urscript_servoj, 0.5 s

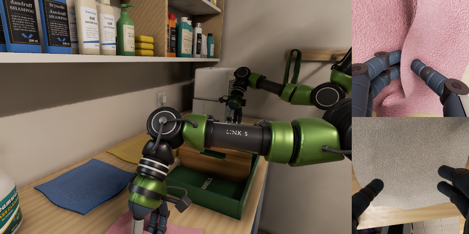R joints 15 14 89 42 -104 94, 548 -270 82, 0 1 -100, -14 -99 -1, 71, tips 0 -45 145, 12 44 147, -12 43 146. L joints 14 19 72 -39 -81 -102, 570 408 20, 0 0 -100, 2 100 0, 8, tips 0 8 147, 12 -17 148, -12 -16 148. Torso joints 757. Base. Camera 371 696 386, 43 -86 -27, -89 -45 2
servoj([0.2573, 0.2497, 1.5520, 0.7270, -1.8184, 1.6340]) # right
rq_move(111) # right
set_thumb([0.000, -0.045, 0.145]) # right
set_index([0.012, 0.044, 0.147]) # right
set_middle([-0.012, 0.043, 0.146]) # right
servoj([0.2365, 0.3289, 1.2592, -0.6798, -1.4185, -1.7779]) # left
rq_move(239) # left
set_thumb([0.000, 0.008, 0.147]) # left
set_index([0.012, -0.017, 0.148]) # left
set_middle([-0.012, -0.016, 0.148]) # left
set_torso([0.757])
set_base([0.000, 0.000, 0.0000])

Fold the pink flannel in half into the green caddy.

rq_move(110) # right
set_middle([-0.012, 0.044, 0.147]) # right
servoj([0.2366, 0.3287, 1.2488, -0.6840, -1.4123, -1.7720]) # left
rq_move(255) # left
set_thumb([0.000, -0.007, 0.138]) # left
set_index([0.012, -0.004, 0.142]) # left
set_middle([-0.012, -0.003, 0.142]) # left
set_base([0.000, 0.000, 0.0001])
